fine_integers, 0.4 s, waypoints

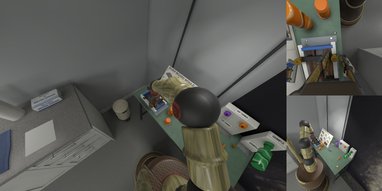R 395 459 89, 0 0 -100, -97 24 0, 39. Base. Camera 28 244 878, 41 37 -83, 67 -74 0
39461,45858,8899,19421,-24680,-21,3862,0,0,0

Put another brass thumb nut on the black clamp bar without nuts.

39451,45976,8792,19434,-24661,-3,3864,-6,9,6
